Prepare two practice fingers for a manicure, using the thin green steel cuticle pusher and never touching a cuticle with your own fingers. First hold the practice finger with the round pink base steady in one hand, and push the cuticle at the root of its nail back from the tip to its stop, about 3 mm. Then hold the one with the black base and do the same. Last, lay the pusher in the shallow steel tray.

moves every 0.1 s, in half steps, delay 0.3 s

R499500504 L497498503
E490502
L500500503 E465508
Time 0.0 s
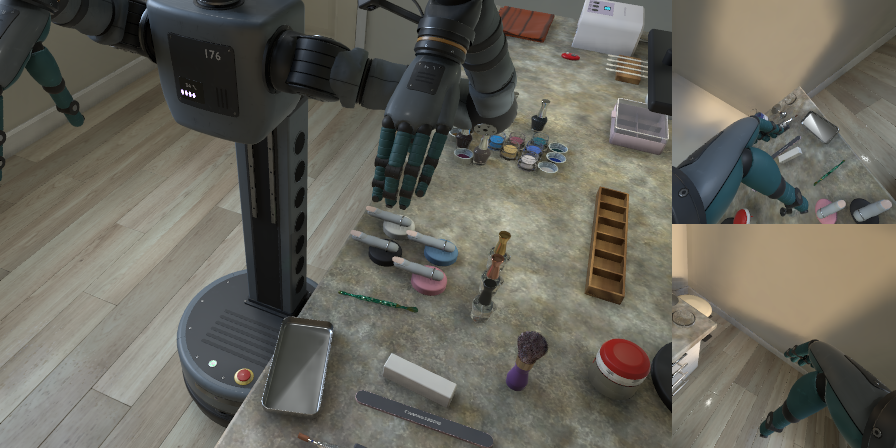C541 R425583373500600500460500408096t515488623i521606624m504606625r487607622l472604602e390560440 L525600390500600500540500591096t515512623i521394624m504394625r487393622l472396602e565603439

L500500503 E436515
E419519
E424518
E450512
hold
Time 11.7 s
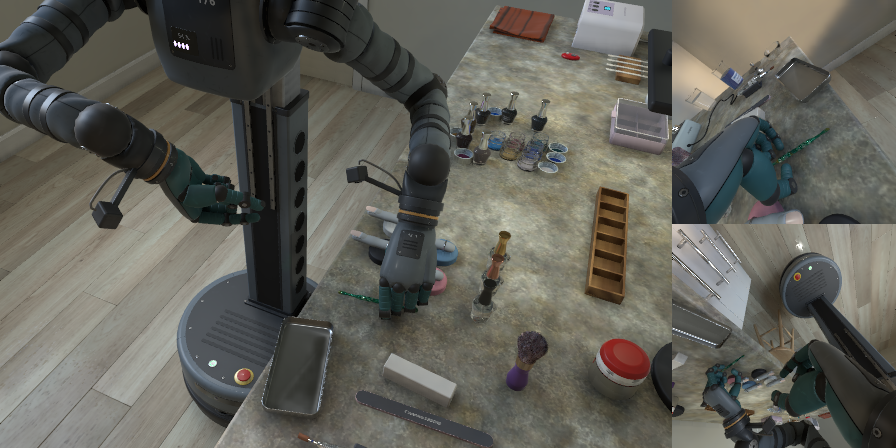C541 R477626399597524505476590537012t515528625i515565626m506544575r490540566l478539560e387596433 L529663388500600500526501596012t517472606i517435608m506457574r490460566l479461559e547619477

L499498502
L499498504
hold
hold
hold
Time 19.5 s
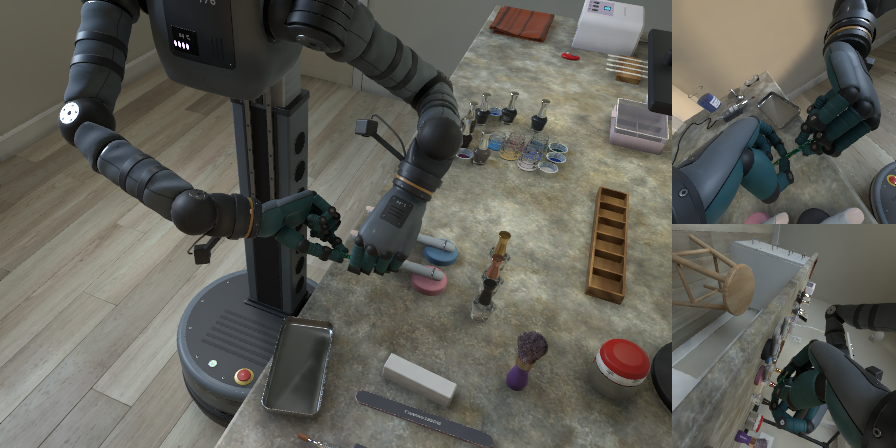C541 R508646401584539463540500592000t515538625i516554625m506544572r490540564l479539557e410615436 L518649396482598509547500588000t518463606i519447608m507455563r490457556l478458551e549617475

Rm500500497r500500497l501501498
Rm500500497r500500497l500500498 Lt503481488
Lt501490495i502511493
Ri503482492m500500497r500501497l500500498 Lt500501500i500501500
Li500499500
Rt503519493m500500497l500501498 Lt500502500i500498500
Lt500502500i499497500
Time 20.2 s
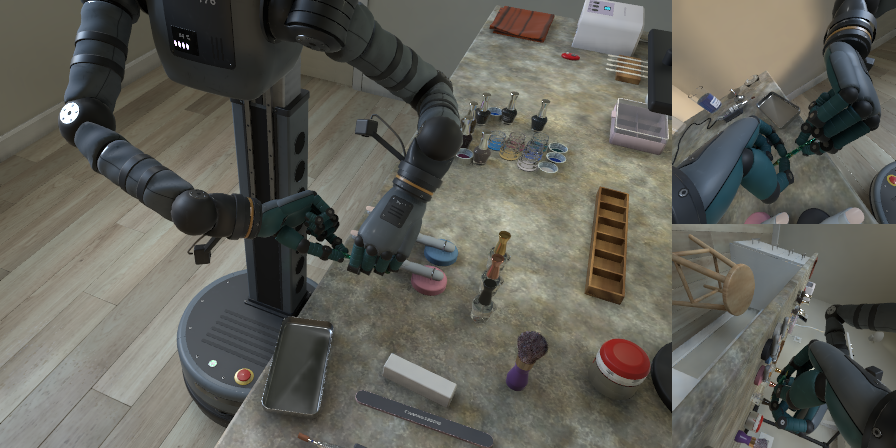C541 R509646401584539463540500592000t515539624i520554626m506544566r490541558l479540553e410615436 L518649396482598509547500588000t518464607i519447608m507455563r490457556l478458551e549617475

Rt504510497i497491496m500501498r499501499l500501499 Lt500503500i499496500
Rt504509496i496491495l500501499 Lt500508501i498489500m500501505r500502503l501502502
Rt505511495i498488494m500501499r499501499 Lm500500506r500501503l500501503
Rr500502499 Lt500503499i499493499m500500506r500502506l500501504
Lt500500499m500500506r500501503l500501503
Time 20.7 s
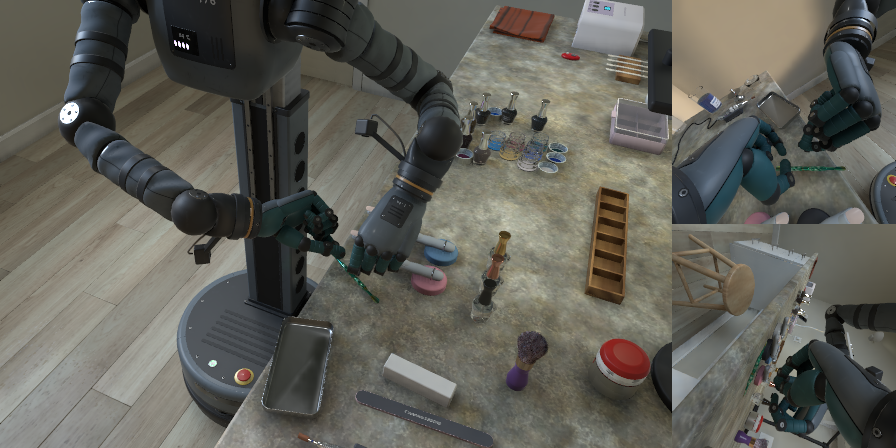C541 R508646401584539463540500592000t509546622i518549624m506545563r490542556l478541551e410615436 L518649396482598509547500588007t518469607i518439608m507456565r490458557l478459552e549617475

Lm500501505r500500502l501503504
Lr500500502l501502503
Rt508503500i501496499m500501498r500501498l500501499 Ll501501504
Rt506497501i500503501m500500499r500500499 Lm500500501r500500502l501500502
Rt506497501m500499502r500499502l501500501 L499496502r500500502
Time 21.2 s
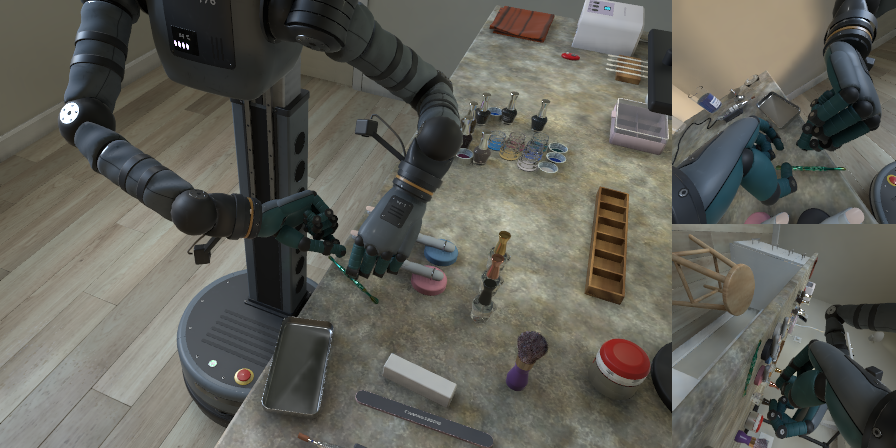C541 R508646401584539463540500592000t508546621i517547623m506545563r490543556l478542551e410615436 L518649396482598509547500588010t518471606i517435608m507457573r490459562l479462557e549617475

Ri500502501m500499504r500498504l501498503 L499492502r500500502l500499501
Rt505499500m500499505l501498504 L501482502498500499500
Rr500499503 L508468502496500499500r500501501
Rm500500502 L520466504491498495500r500501501
Rm500500501l500500501 L529472509488496492500
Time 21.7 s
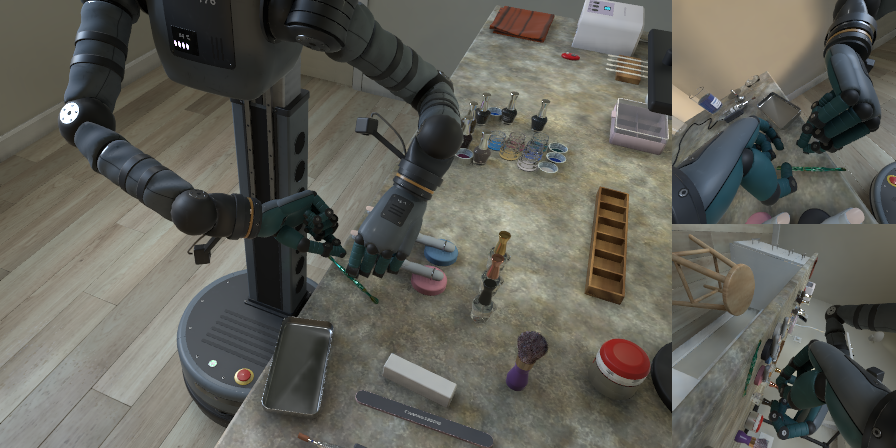C541 R508646401584539463540500592000t510542622i518550625m506544566r490542558l479540553e410615436 L518646396482598508547501588010t518471606i517435608m507457574r490459565l479461560e549616475

R502498509501502502500m500500501r500500501 L534482512486496492500e481508528
R503494520504504507500 L538492511482496490500e465524527
R504490528505504512500 L542496512483494489500e460524528
R506490535506504514500 L542498514483494489500
R508490538508506515500 L542498514483496489500
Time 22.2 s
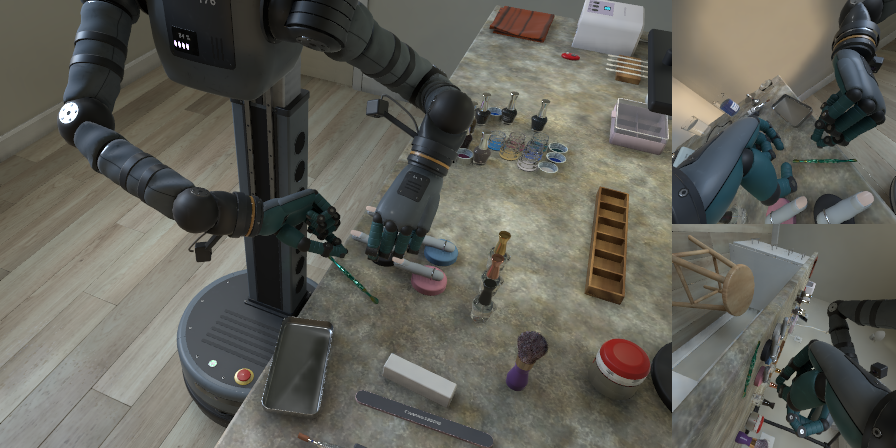C541 R509645403582543462542500591000t512541622i518551625m506544568r490542560l478540554e409614436 L528641397489599494544510589010t518471606i517435608m507457574r490460566l479461560e545618481

R508488538509506513500 L542500514483496489500
R508488538507506512500e499484489 L542500514482494490500
R507488540506506514500e502490492 L542498514482494490500
R506490535507504512500e506490493 L536498513486496492500
R505492526505504510500e507492496 L526498510490496493500
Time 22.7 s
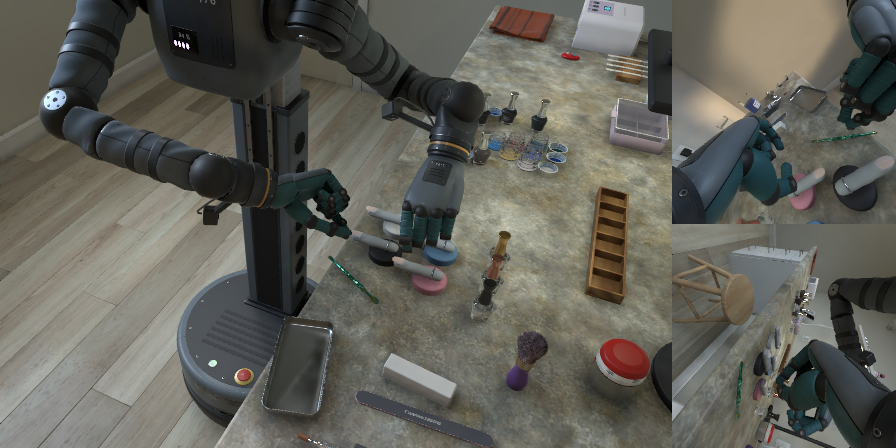C541 R511643412574555462546499589000t512541622i518551625m506544568r490542560l478540554e406608433 L539641399499598478541520589010t518471606i517435608m507457574r490460566l479461560e536620490

R502494515 L515500506493498496500
R500496506502500501500 L505500504497500497500
hold
R499500502500500500500
hold
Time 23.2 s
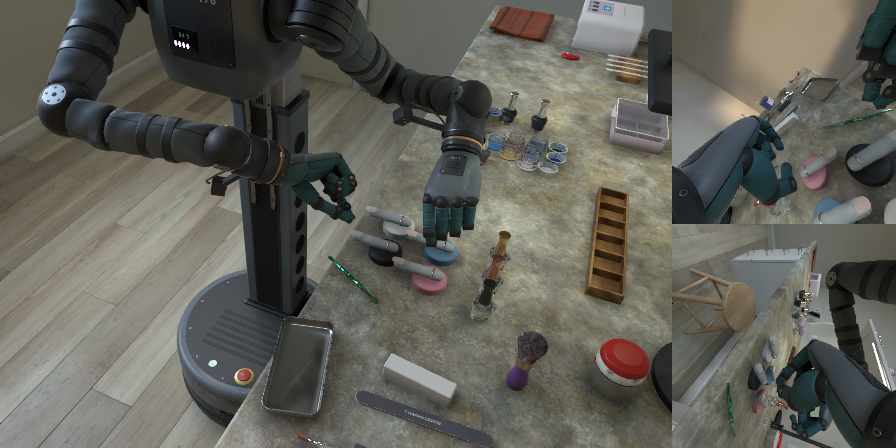C541 R512642418569562462549499587000t512541622i518551625m506544568r490542560l478540554e406607432 L546641401505595470540526588010t518471606i517435608m507457574r490460566l479461560e531621493

hold
Rt503502500 Lt500501502i500499503
Lt500508510i498490512
Ri500499499 Lt500520517i497475517
Lt499533516i498465513
Lt499532508i500472504
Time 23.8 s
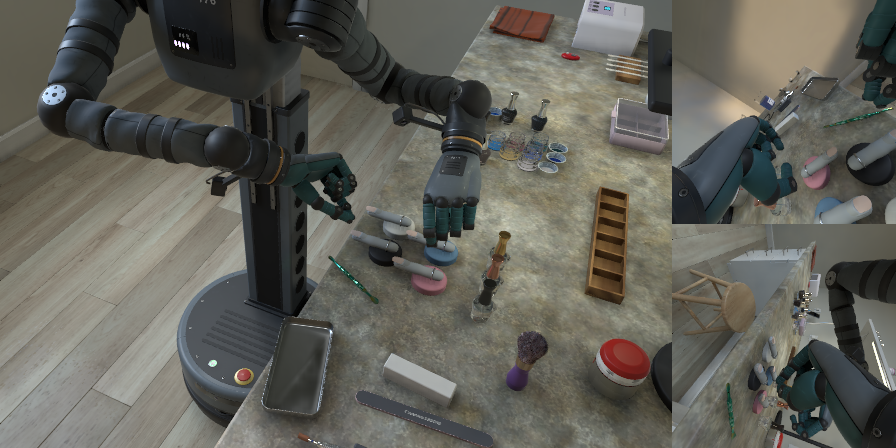C541 R512642418569562462549499587000t512541622i518551625m506544568r490542560l478540554e406607432 L546641401505595470540526588013t518473609i517432612m507457574r490460566l479461560e531621493

Lt498521500
Lt498510498i501496499
hold
hold
Li500498499
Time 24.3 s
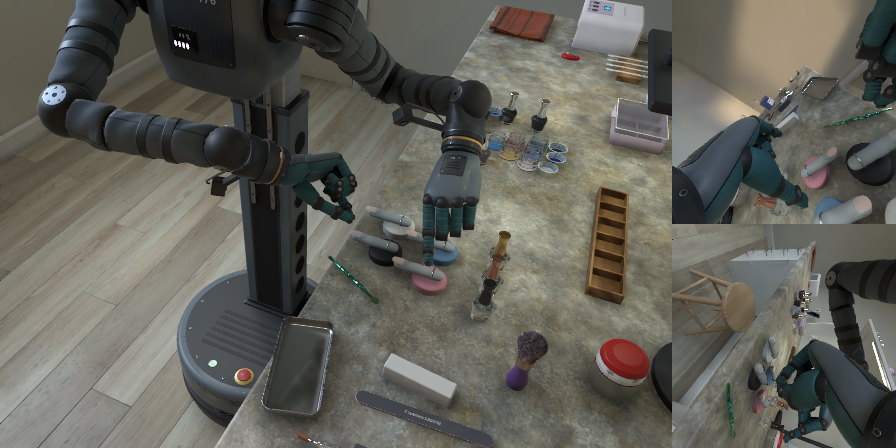C541 R512642418569562462549499587000t512542623i518552625m506544568r490542560l478540554e406607432 L546641401505595470540526588069t515511623i515398625m507457574r490460566l479461560e531621493

hold
hold
Rt502501500
hold
hold
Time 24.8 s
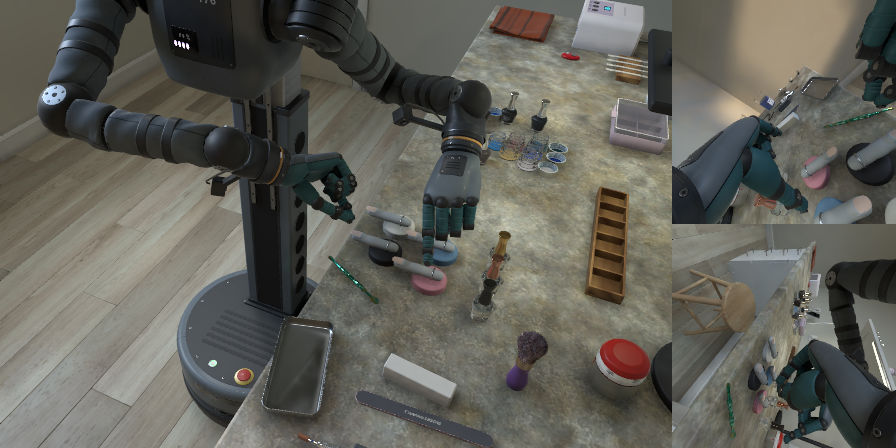C541 R512642418569562462549499587000t512541623i518552625m506544568r490542560l478540554e406607432 L546641401505595470540526588069t515512623i516399625m507457574r490460566l479461560e531621493

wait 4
Rt502495501i500504501m500500503r500499503l501499503
Rt502499501i500500501m500500507r500499506l501499505
Rr500499505
Rm500500504
Rl500500501
Rt501494502i499508502
Rt500479504i497524503
Rt501464502i497543500
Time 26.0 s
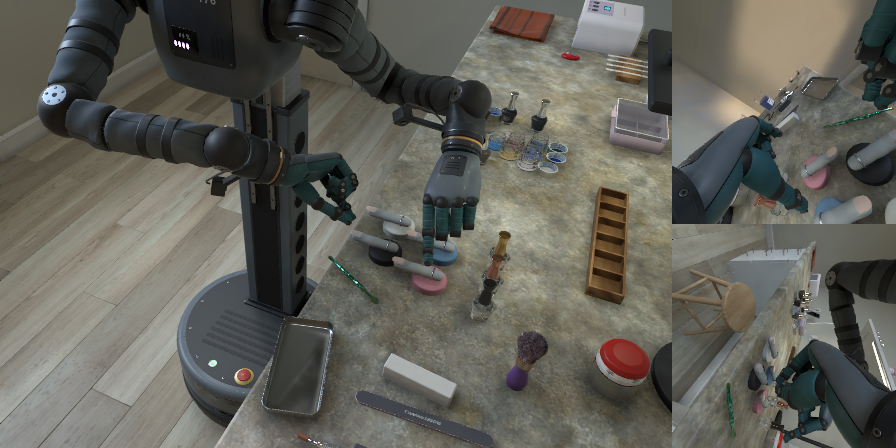C541 R512642418569562462549499587000t514540624i518553626m506544575r490540566l479539559e406607432 L546641401505595470540526588069t515512623i516399625m507457574r490460566l479461560e531621493

Rt502461500i499542497
Rt501468496
Rt500479496i500516496
Rt500490497i500507498
hold
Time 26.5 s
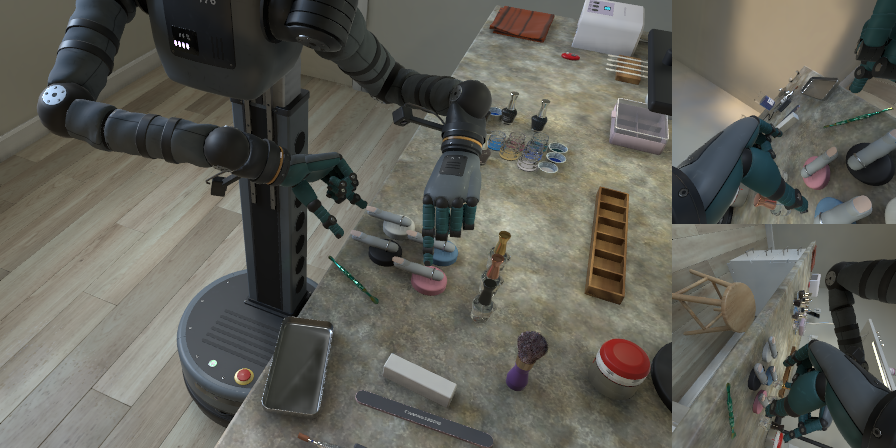C541 R512642418569562462549499587063t515495625i515601625m506544575r490540566l479539560e406607432 L546641401505595470540526588069t515512623i516399625m507457574r490460566l479461560e531621493

hold
hold
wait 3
R491500502499502498500t500510501i500496501 L491498502502504501500t500491501i499504500
R481502501495504494500t500515502i500490502e480518513 L485500500504506501500t500486501i499509500
R475504501493504494500t500516498i500488501e473530521 L482500499504510499500t500485499i500510500
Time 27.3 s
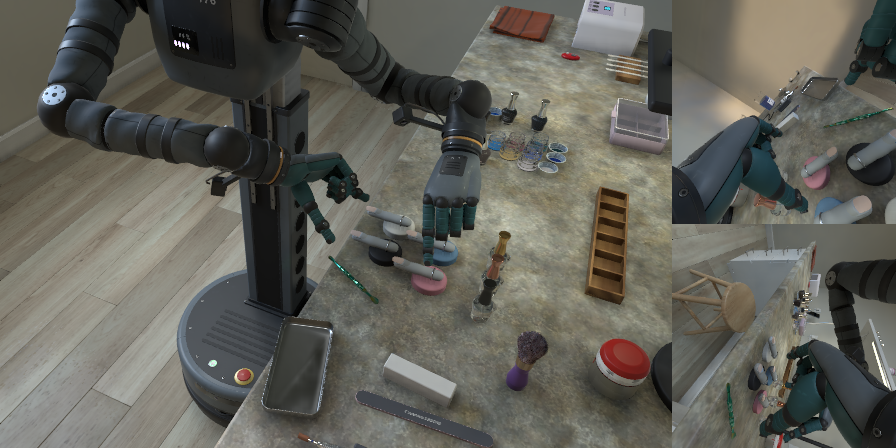C541 R512642418569562462549499587072t515488623i515605624m506544575r490540566l479539560e406607432 L546641401505595470540526588069t515512623i516399625m507457574r490460566l479461560e531621493

R471504498494506492500t500513492i500491500e470526523 L480500498507512498500t500488494
R471504498494506492500t500512485e469518520 L480502498506510500500t500489487i500507491
R471504498494506492500t501510485i500494491 L478502498506510500500t501489484i500511483
R471506498494506492500t501511489i500491485 L478500498506512500500t501490488i501511483
R473506498492506491500t501512495i500490483 L479500500506512500500t501488493i501509489
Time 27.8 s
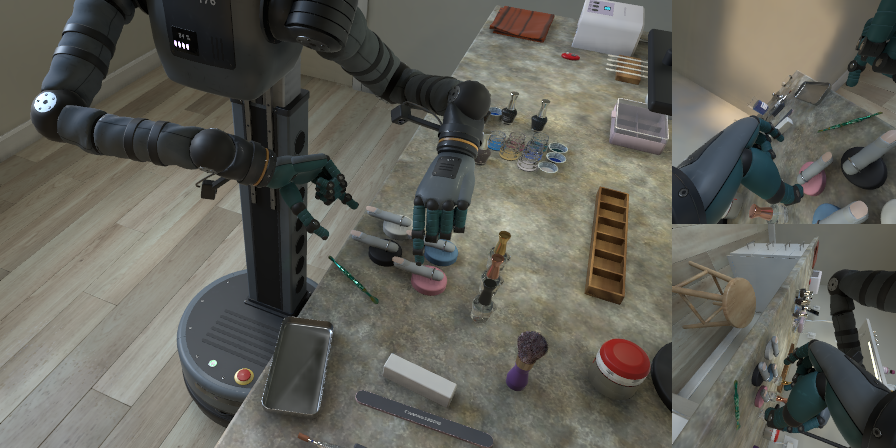C541 R506643417570556456553500585045t516508620i515591626m506544575r490540566l479539560e398612437 L541641400503597474547521586045t515494621i515410625m507457574r490460566l479461560e535620491

R477508500492506491500t501510498i501490489 L479502500506512500500t501490498i502510497
R480510498494506492500t501510499i501490495 L478500498506512500500t501489499i501510499
R485512495494506492500t501507500i502490499 L478500498506512500500t500497500i500501500
R489514495495506490500i501490500 L478500498507512498500t500494498i501506497m500500498r500500498l500500498
R493516494495506490500t499494500i500498499m500500499 L478500498506510500500t500504500i501504500m499500500r501500500l501500500
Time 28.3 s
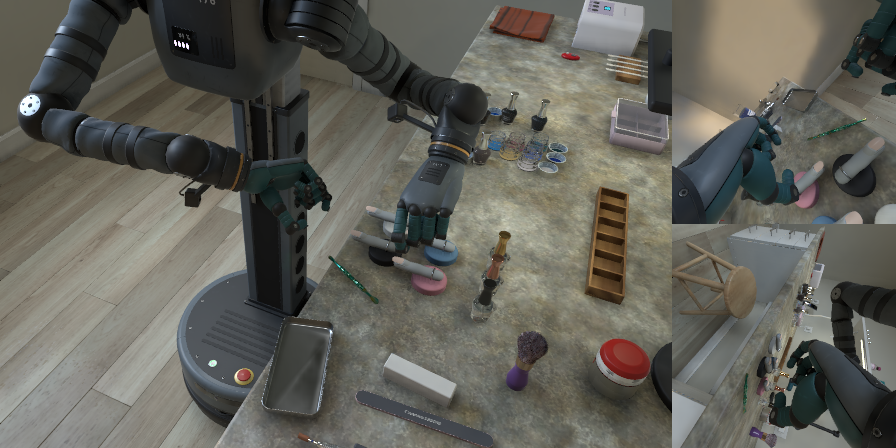C541 R499644415571548449558501582021t517524606i516576608m506544575r490540566l479539560e391617443 L535642399501598480556516581020t517477607i517428608m507457574r490460566l479461560e540618487

R495518494492506491500t499494500i500498500m500499500 L478502498506510500500t500501500r500500501
R495518494492506491500t500498500i501497500m499500500 L478502498506512500500t501500501m500500501r500500501l500500501
R497520495494506492500i500496500m500500501 L477502500506512500500
R498520493494506492500t500504500 L480502498506512500500t500498499i500503499
R498518493494506492500t500501499i500498499m501500500 L480504498506512500500t500491496i501511496m500500498r500500498l500500498
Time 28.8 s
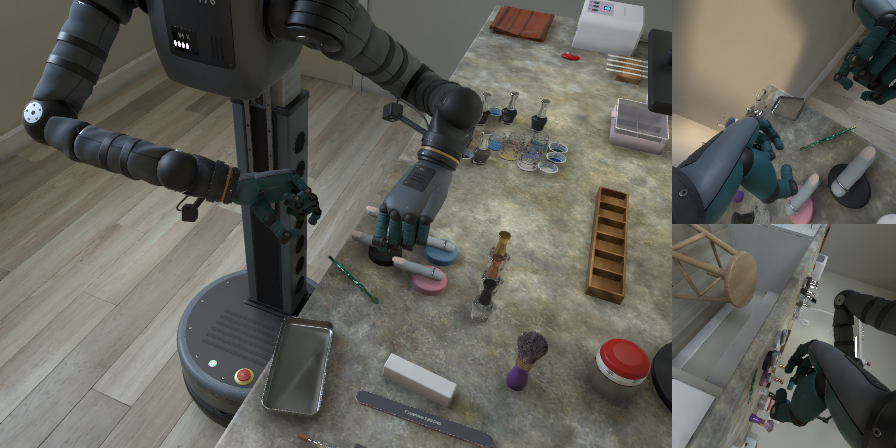C541 R497649413572538442562501578016t517524606i517567608m506543574r490540566l479539560e390623450 L529642398500599487565510575014t517475606i518435607m506457574r490460566l479461560e545617483

R497516497495504494500t500505498i501495498m500500498r500500498l500500498 L478510498506510500500t500498499i500502499m500499500r500499500l501500500
R498510499495504494500t500502500i500500501m500500499r499500500l500499500 L477514500506510500500t500500501i499497501m500500501r500500501
R498504499t500503499i500497499r500500499l500500499 L477518500506512500500r500500501
Rt500500501i499503501m500500501r500500501l500500501 L478522498506512500500
R499500502 L480522498506512500500
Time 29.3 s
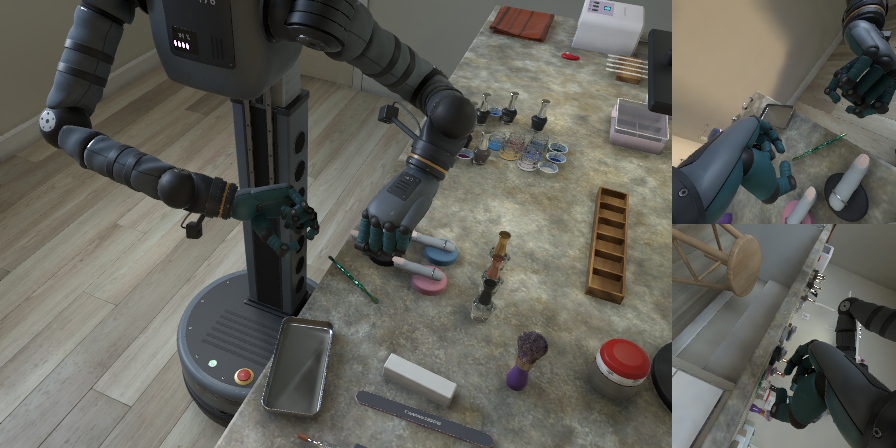C541 R497653411572530437566500575008t517529605i518562607m507543574r490540565l479539559e392629456 L523645398499600493573505568004t518468604i518441606m506456573r490460565l479461559e548616477

L482524499506510500500
L487528500502506499500
L494532500
L498528501
L499520502
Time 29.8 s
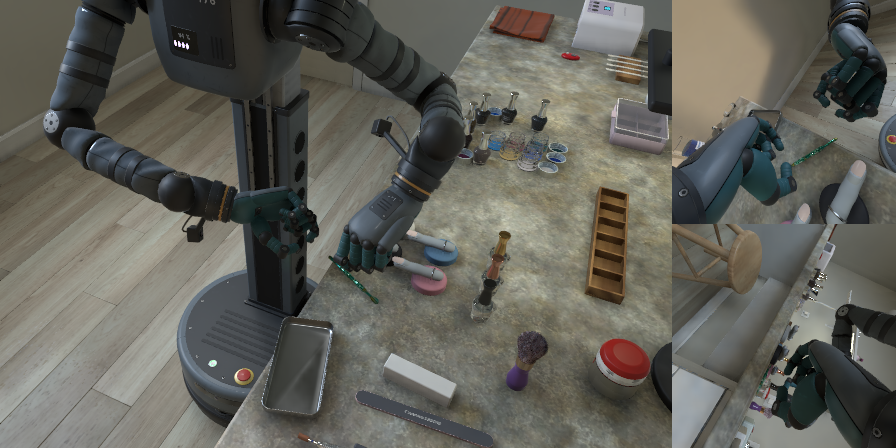C541 R497654410571529436567500574009t517530606i518564608m506543574r490540566l478539559e392629457 L518652397500600500580500560010t517471606i518435607m506457574r490460566l479461560e550617472

hold
hold
L499498504500500500500
hold
L499500502
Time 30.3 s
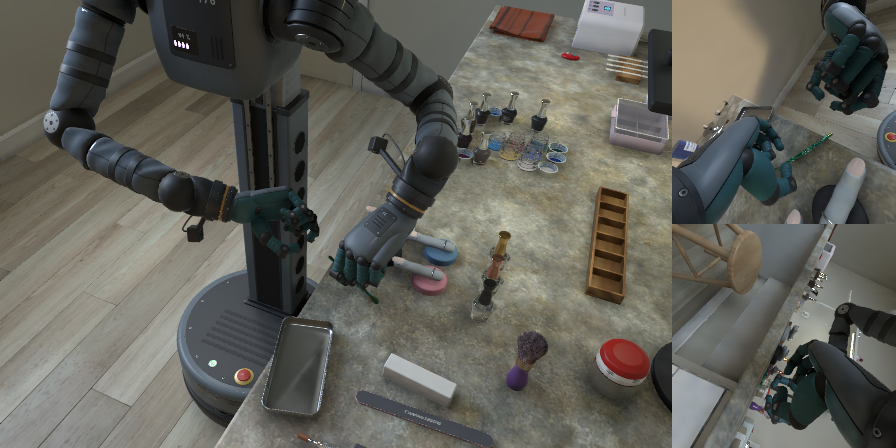C541 R497654411571529436567500575009t517530606i518564608m506543574r490540566l478539559e392629457 L518657397500600500580500560010t517471606i518435607m506457574r490460566l479461560e549618473

hold
L499502502
L499506502
L499508502
L500510500
L500510500
L500510500
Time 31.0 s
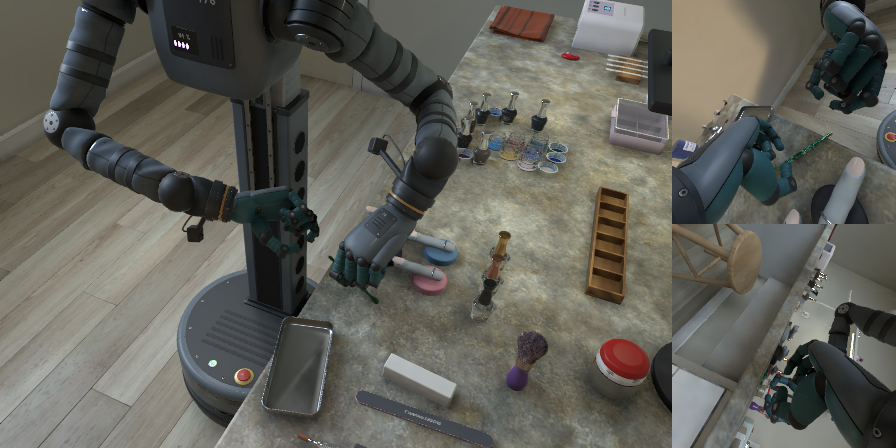C541 R497654411571529436567500575009t517530606i518564608m506543574r490540566l478539559e392629457 L518658397500600500580500560010t517471606i518435607m506457574r490460566l479461560e548618473

L499510502500502500500
L499510502
L499508502
L499506502
L499506502
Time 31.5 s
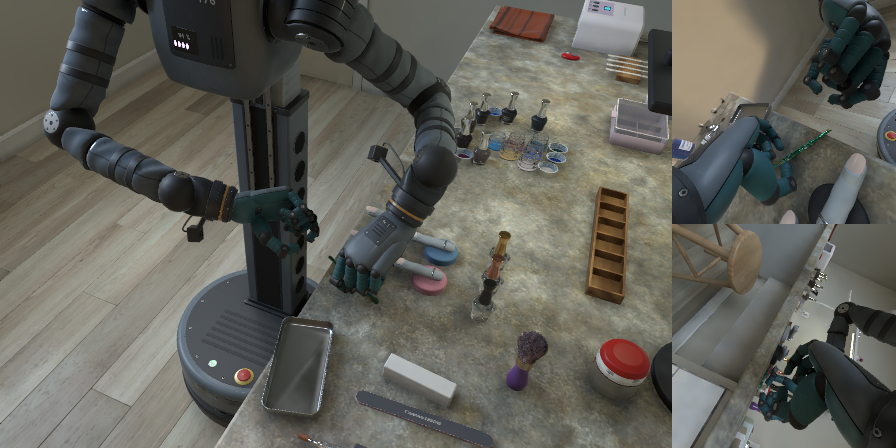C541 R497654411571529436567500575009t517530606i518564608m506543574r490540566l478539559e392629457 L518662397500600500581500559010t517471606i518435607m506457574r490460566l479461560e548619473

L499508502
L499508502
L499498502
Li500500501
hold
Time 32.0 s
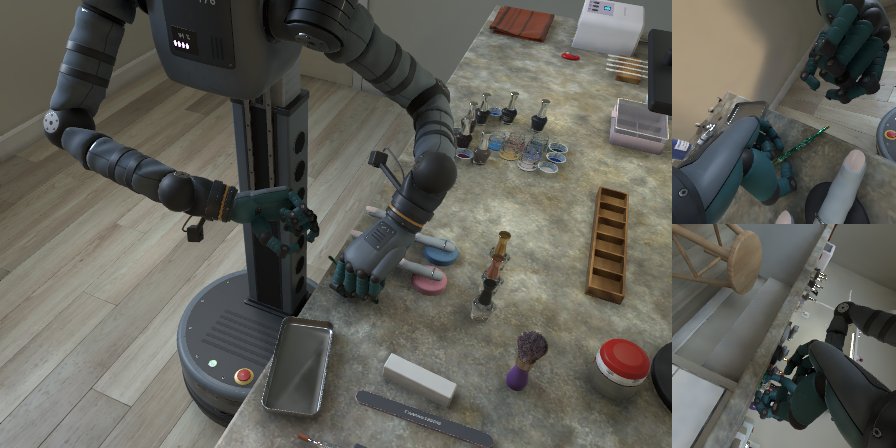C541 R497654411571529436567500575009t517530606i518564608m506543574r490540566l478539559e392629457 L518663396500600500581500559010t517471606i518435607m506457574r490460566l479461560e548619473

hold
L499500504
hold
Lt500498500i500502500
Lt500495500i500505500
hold
Li500505500
Li500505500
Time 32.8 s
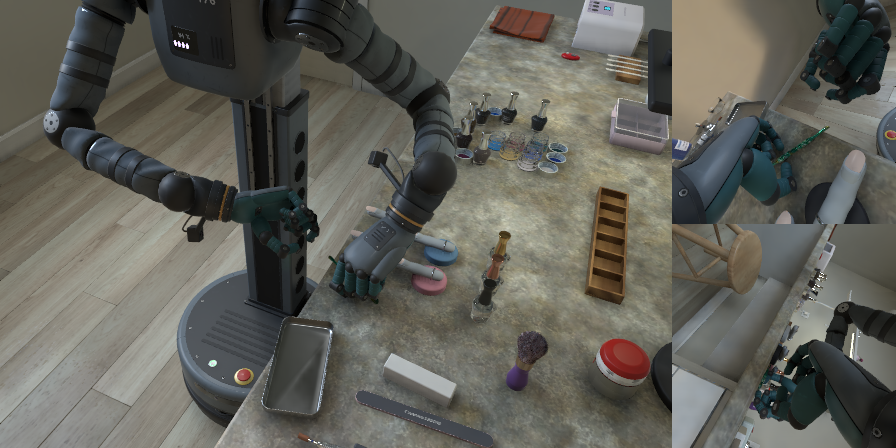C541 R497654411571529436567500575009t517530606i518564608m506543574r490540566l478539559e392629457 L518663396500600500581500559007t517469606i518437608m506457574r490460566l479461560e548619473

Lt500499500
Lt500498500i500505500
L499502502t500497500i500505500
Lt500497500
Lt500501500i500500501
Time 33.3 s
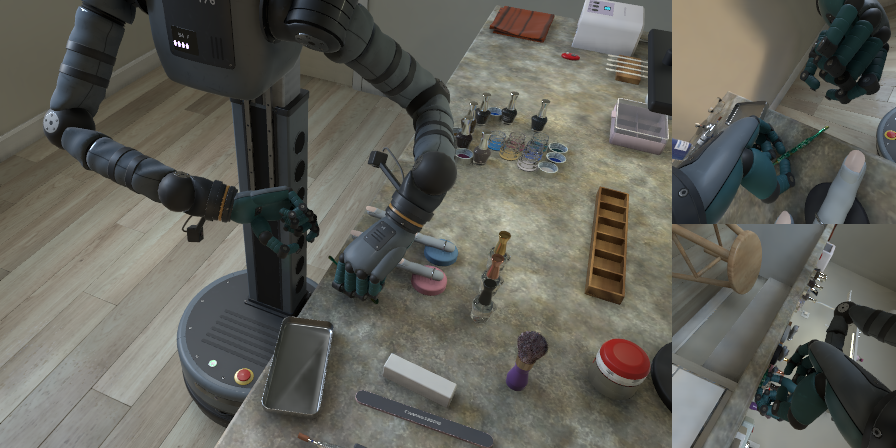C541 R497654411571529436567500575009t517530606i518564608m506543574r490540566l478539559e392629457 L518663396500600500581500559000t517465606i519443608m506457574r490460566l479461560e548619473

Lt501498498i501502498m500500499r500500499l500500499
L499500502m500500497r500500497l500500497
Lt501496498i501504498
Lm500500497r500500497
Lt500496498m500500497r500500497l500500498
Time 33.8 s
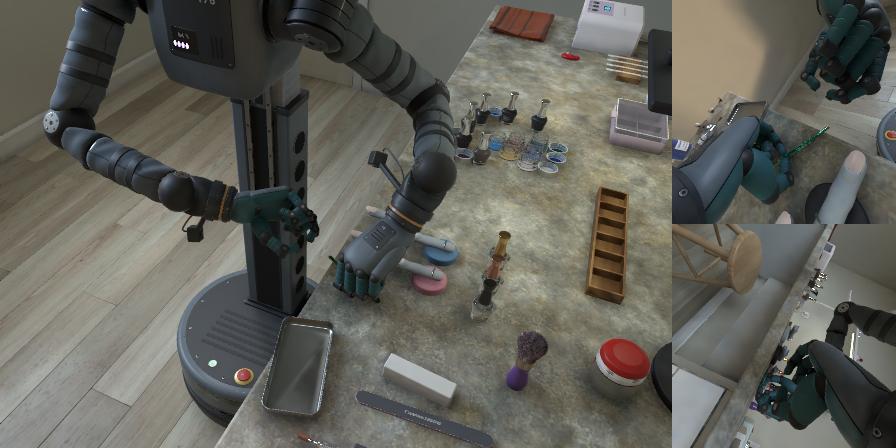C541 R497654411571529436567500575009t517530606i518564608m506543574r490540566l478539559e392629457 L518663396500600500581500559000t518464606i519446607m506457574r490460566l479461559e548619473

Lt500495498i500505498m500500497l500500498
Lm500500497r500500497l500499498
Lt501494498i501506497m500500497l501499498
L499494502t501493497i502507496m500499498r500499498l500499498
L499488502t501492497i502508496r500498500l500500499
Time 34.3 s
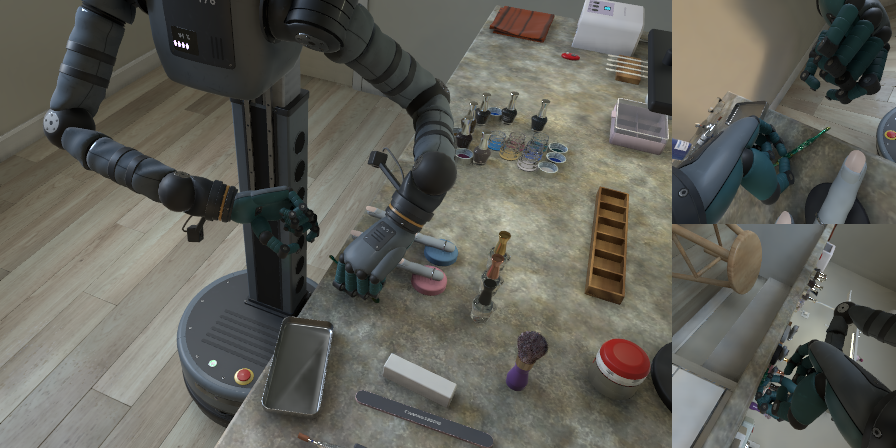C541 R497654411571529436567500575009t517530606i518564608m506543574r490540566l478539559e392629457 L518663396500600500581500559000t518464606i519446608m507457569r490460561l479461555e548619473

L499484504t501492496i501508495m500500501
L499482502t501491496i500509495l500500501
L499484496503494503500t501490495i500510494
L499490489508488507500
L499494483512482510500t501488494i502511493
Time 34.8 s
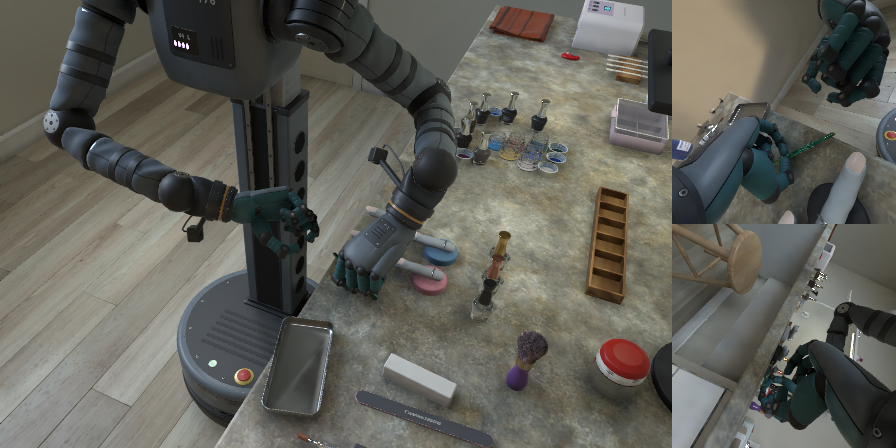C541 R497654411571529436567500575009t517530606i518564608m506543574r490540566l478539559e392629457 L518661397500600500581500559000t518463606i520447608m507456567r490458560l478460554e548618473

L497492480513480512500
L497492482512482510500t502487493i502512492m500500499
L498494487508488507500
L500496494503494505500t502486492i502514491r500500499l501500499
L498498499499496502500
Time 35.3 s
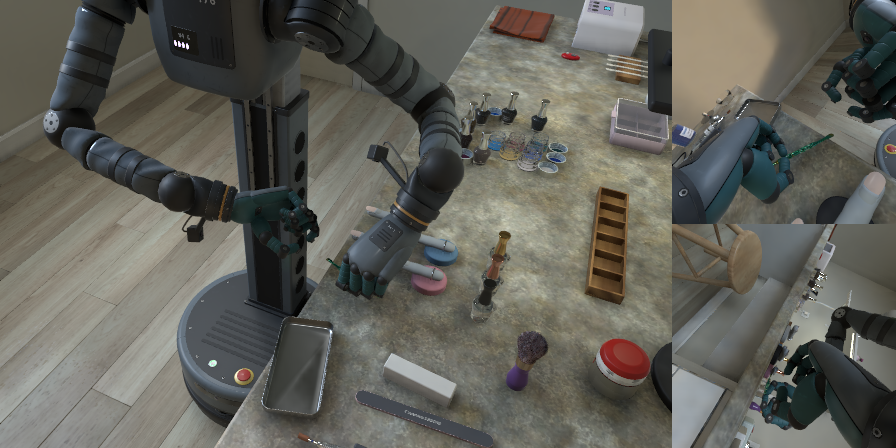C541 R497654411571529436567500575009t517530606i518564608m506543574r490540566l478539559e392629457 L517658392491599509572500570000t518463607i520447608m507456568r490458560l478460554e549619467

L499498504500498500500t502485491i503515490m500499499
hold
Lt502483490i503515488r499500499
R508500494501500502500 L497500503501498502500
R522500483503500503500 L496498505505496506500t503482489i504516487m500500499l500499499
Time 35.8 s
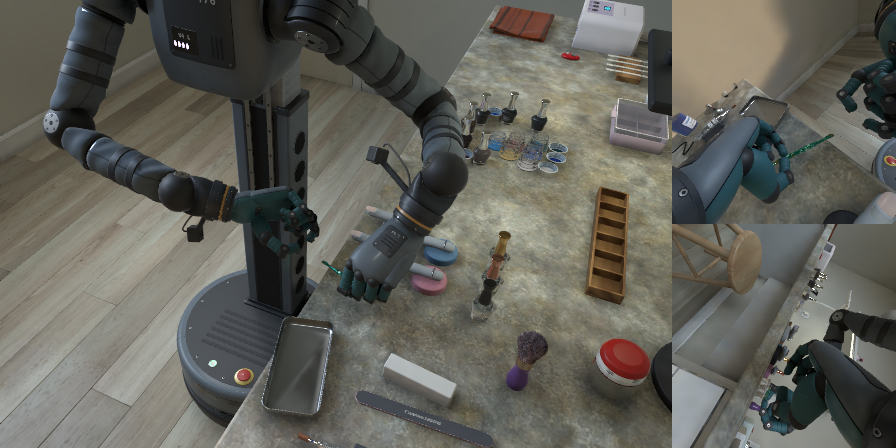C541 R497654411571529436567500575009t517530606i518564608m506543574r490540566l478539559e392629457 L517657391488599511568500573000t518463607i519447609m507456566r490458559l479460553e549620466

R531500474505500506500 L496498505508494509500
R536500469506500508500 L494498505508494509500t503482488i504518486r500499499
R539500468506500508500
R537500467507500506500 Lt503480487i505519485m500500499r500499499l500500499
R531498474505500506500 L499498502500500500500
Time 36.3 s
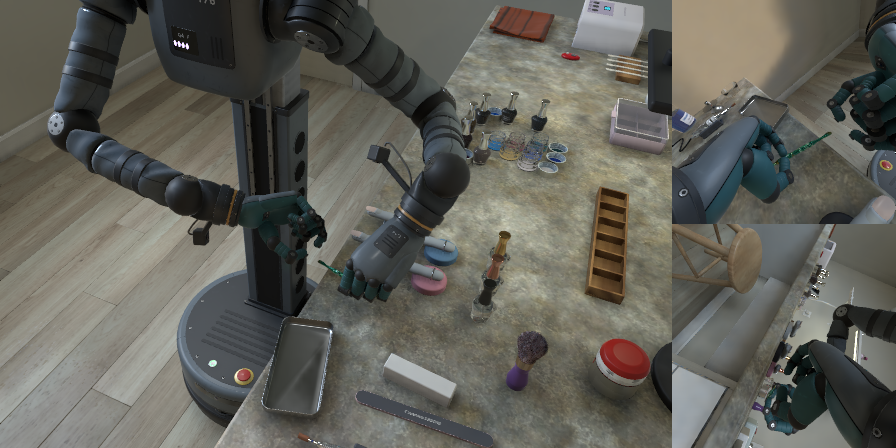C541 R502654406570533437567500575009t517530606i518564608m506543574r490540566l478539559e399627450 L516657392483597515565500576000t518463607i519447609m507456565r490458558l478459553e549620466

R522498482503500505500 Lt503479486i505519483r500500499
R511500491
R502498499502502501500 Lt503478485i505520482m500500499r500500499
hold
hold
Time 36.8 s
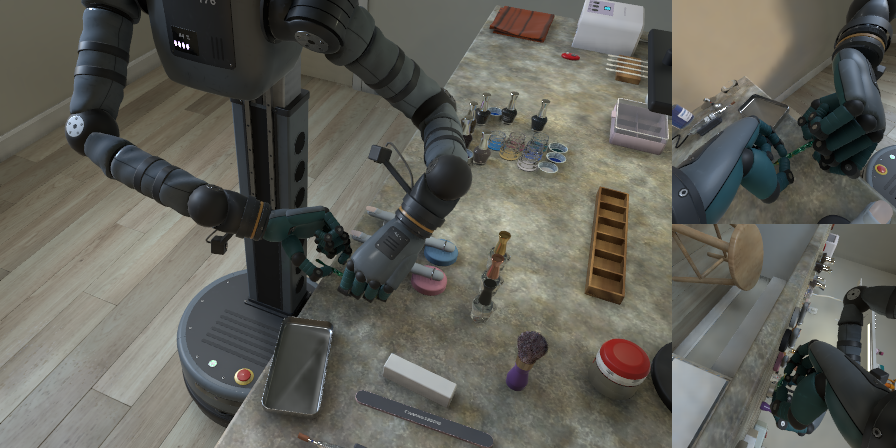C541 R511655398568540439566500575009t517530606i518564608m506543574r490540566l478539559e408623444 L516657392481597516565500576000t518463607i519447609m507456564r490457557l478459552e549620466

Rt500501500i500499500
R499500502t500505500i500495500
hold
R499500504i500495500
Ri500495500
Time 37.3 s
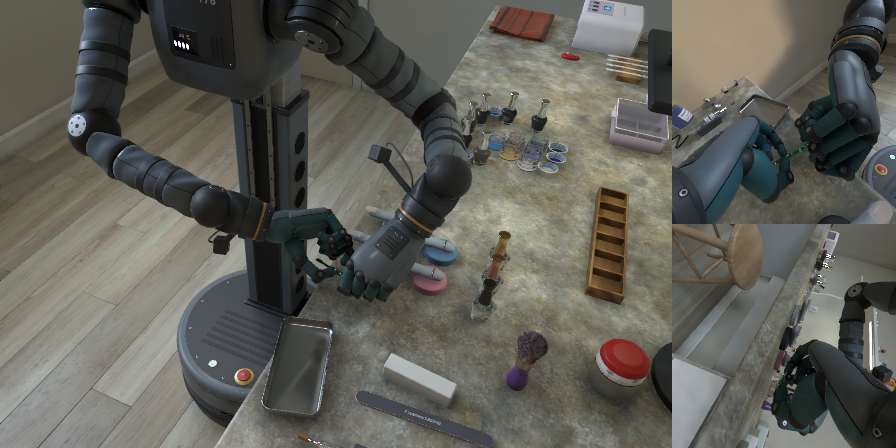C541 R511655398568541439567500574005t517532606i518562608m506543574r490540566l478539559e408623443 L516657392481597516565500576000t518462607i519447609m507456563r490457557l478459552e549620466

Rt500496500i500495500
Ri501495500
Ri501495500
Rt501500500i500499500
Rt501506498i501496497m500500499r500500499l501500499
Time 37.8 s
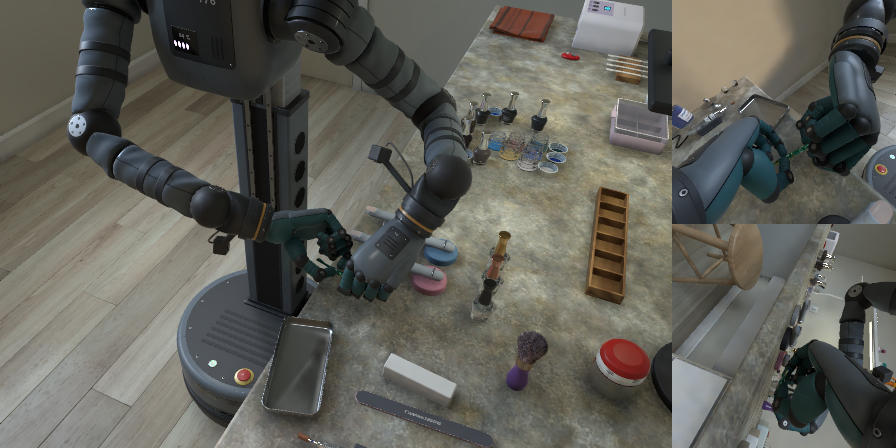C541 R511655398568541439567500574003t517531606i519555608m507543574r490540566l478539559e408623444 L516657392481597516565500576000t518462607i519447609m507456563r490457557l478459552e549620466

Rt500503500i500498500m499500500r500500501l501500500
Rt500505500
Rt500502499i500498499r499500500
Rt501507496i501493495m500500497r500500497l500500498
Rt502511493i503489491
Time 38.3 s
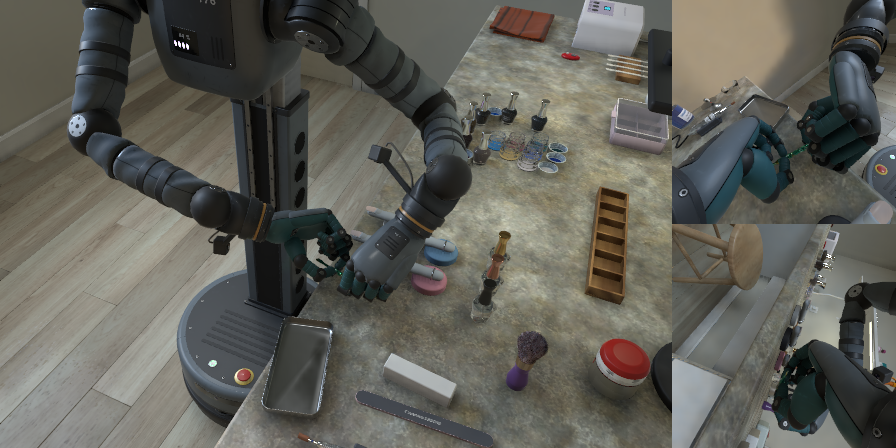C541 R511655398568541439567500574000t517534606i519552608m506543574r490540566l479539559e408623444 L516657392481597516565500576000t518462606i519448608m507456563r490457557l478459552e549620466

Ri503488492r500500497l501500497
Rt502513493i503486491m500500497r500500497l501500497
Rm500500497r500500497
Rm500500497r500500497l500500498 L499498504
Rt502515492i503485489m500500497r500500497l500500498
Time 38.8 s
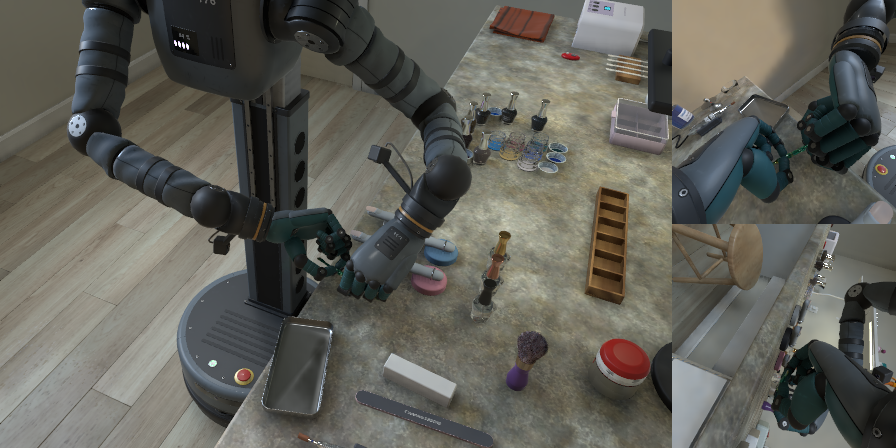C541 R511655398568541439567500574000t517535606i519552608m506543570r490540562l479539556e408623443 L516657392481597516565500576000t517462607i519447608m507456563r490457557l478459552e549620466

Rm500500497l500500498
Rm500500497r500501497l500501498
Rm500500497 Lt503480486i505520482m500499499r500499499l500499499
hold
Ri503485489m500501498r500501499l500501499
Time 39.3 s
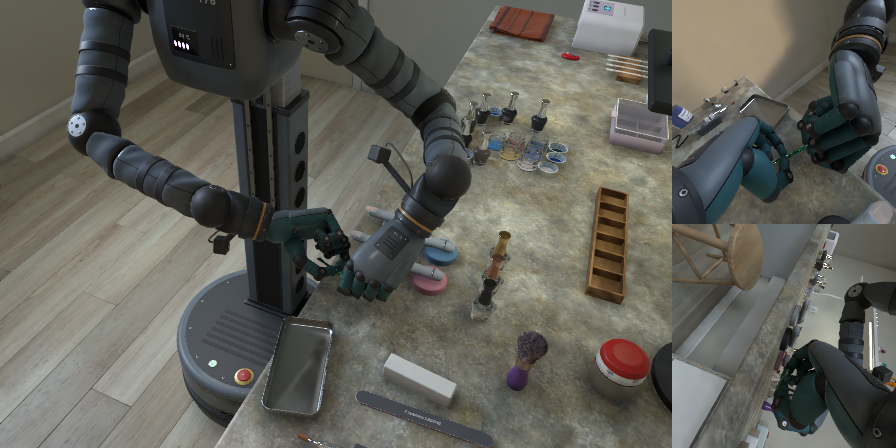C541 R511655398568541439567500574000t518535606i519552608m506544565r490540558l479540553e408623443 L516657392481597516565500576000t517462607i519447608m507456563r490457557l478459552e549620466

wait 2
Rr499501499l500501499 Lt502487493i503514490
Lt500498499i500503499
Lt500501500i500499500
Lt500502500i500498500
Lt500502500i500498499
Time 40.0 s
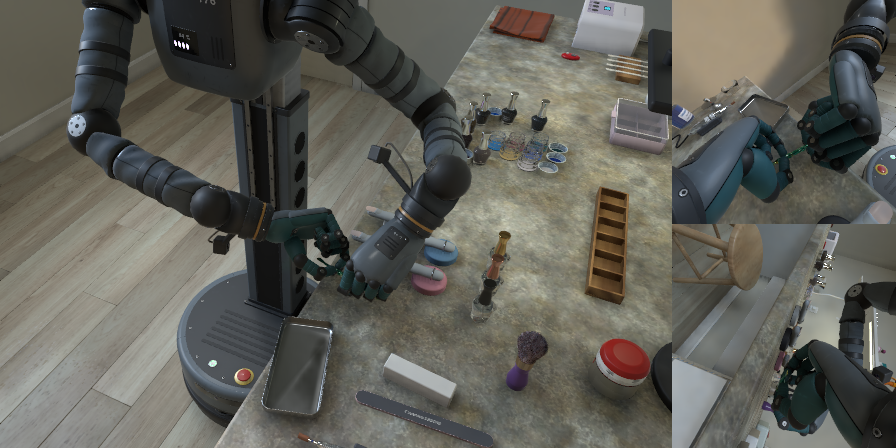C541 R510655398568541439567500574000t517535606i519552608m506545563r490542556l478542551e408623444 L516657392481597516565500576000t517462607i519447609m507455562r490456556l478458551e549620466

Lt500503500i500498499
L499500502t500507500i499491499m500501503r500502502l501502502
R499498502 Lt500508500i498488499m500502507r500501503l500501503
Lt500505500i499491500m500502508r500502507l500502504
Li499497500m500501507r500500504l501502504
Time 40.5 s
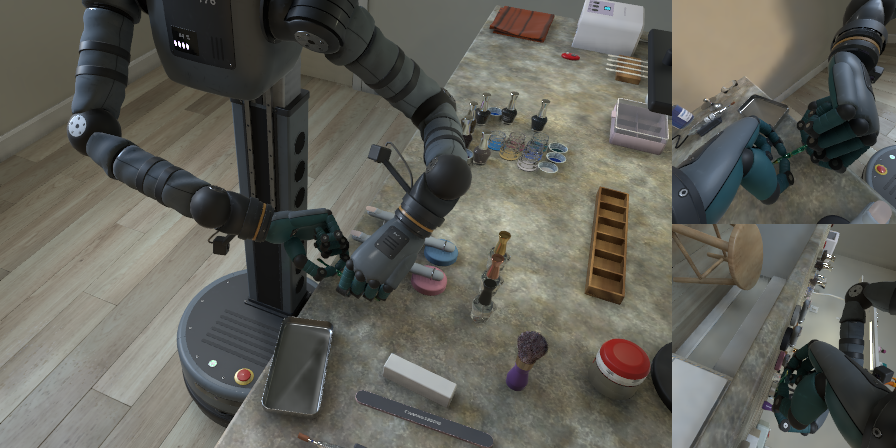C541 R510655398568541439567500574000t517535606i519552608m506544563r490542556l478542551e408623444 L516657392481597516565500576005t517467607i518440608m507455564r490458557l478459552e549620466

Li500501500m500500505r500501503l501502504
Lr500500502l501501503
Lm499500502
Lr500500502l500500502
Lr500500502
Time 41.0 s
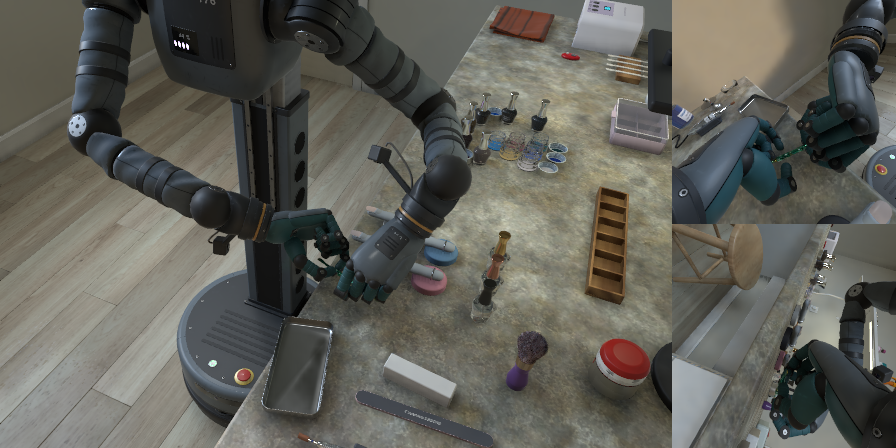C541 R510655398568541439567500574000t517535606i519552608m506544563r490542556l478542551e408623443 L516657392481597516565500576010t517471607i517435608m506457573r490459563l479461558e549620466

L499492502l500500502
L502478501r500501501
L506462500498498499500r500501501
L509454498496496499500
L512456501495496496500
L521466508492494493500
